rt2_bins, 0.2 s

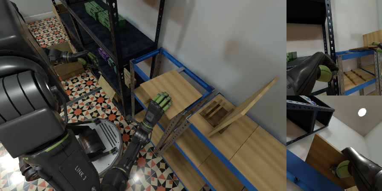R 442 -262 333, 99 17 4, -6 12 99, 2, tips 17 40 124, 22 58 126, 5 56 125, -12 53 121, -27 53 108. L 282 153 286, 45 -67 -59, -79 1 -61, 0, tips 14 -42 123, 21 -51 125, 4 -49 125, -12 -51 122, -28 -53 110. Base. Camera 139 -453 828, 37 42 -83, 80 -60 5

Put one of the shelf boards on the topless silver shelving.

0 128 125 125 128 128 128 255 127 128 129 128 128 128 128 128 128 128 128 128 128 128 128 128 128 128 128 128 128 255 128 128 128 128 128 128 128 128 128 128 128 128 128 128 128 128 128 128
